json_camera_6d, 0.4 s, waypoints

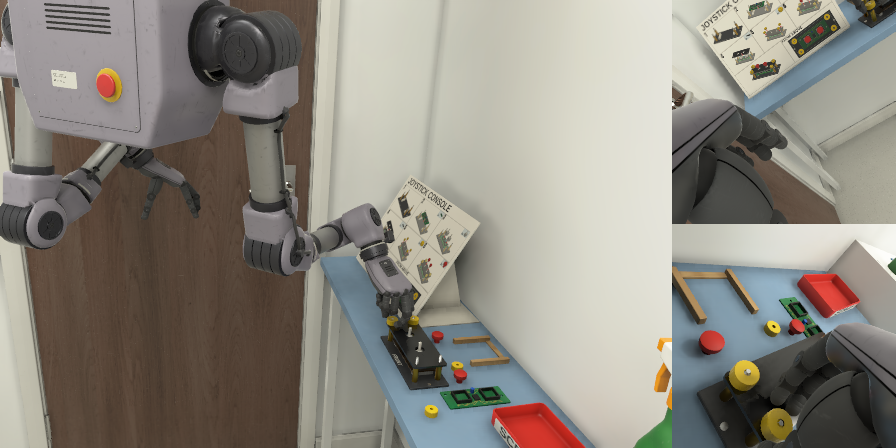R 128 207 1277, -6 94 34, 65 29 -70, 30, tips 16 24 124, 22 69 126, 5 69 126, -11 40 66, -27 37 59. L -400 -25 1379, -6 94 34, -94 7 -34, 96, tips 15 12 123, 26 -105 124, 5 -106 125, -16 -106 122, -40 -102 103. Base. Camera 1484, 6 -94 -34
{"right": {"position": [0.128, 0.207, 1.277], "rotation": [0.757, -0.176, 0.629, 0.650, 0.293, -0.701], "gripper": 0.030, "thumb": [0.016, 0.024, 0.124], "index": [0.022, 0.069, 0.126], "middle": [0.005, 0.069, 0.126], "ring": [-0.011, 0.040, 0.066], "little": [-0.027, 0.037, 0.059]}, "left": {"position": [-0.400, -0.025, 1.379], "rotation": [0.343, 0.334, -0.878, -0.938, 0.065, -0.342], "gripper": 0.096, "thumb": [0.015, 0.012, 0.123], "index": [0.026, -0.105, 0.124], "middle": [0.005, -0.106, 0.125], "ring": [-0.016, -0.106, 0.122], "little": [-0.040, -0.102, 0.103]}, "base": [0.000, 0.000, 0.000]}

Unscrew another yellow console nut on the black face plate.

{"right": {"position": [0.127, 0.208, 1.278], "rotation": [0.753, -0.176, 0.634, 0.655, 0.290, -0.698], "gripper": 0.019, "thumb": [0.015, 0.029, 0.124], "index": [0.021, 0.062, 0.126], "middle": [0.005, 0.063, 0.126], "ring": [-0.011, 0.040, 0.066], "little": [-0.027, 0.037, 0.060]}, "left": {"position": [-0.400, -0.025, 1.379], "rotation": [0.343, 0.334, -0.878, -0.938, 0.066, -0.342], "gripper": 0.096, "thumb": [0.015, 0.012, 0.123], "index": [0.026, -0.105, 0.124], "middle": [0.005, -0.106, 0.125], "ring": [-0.016, -0.106, 0.122], "little": [-0.040, -0.102, 0.103]}, "base": [0.000, 0.000, 0.000]}
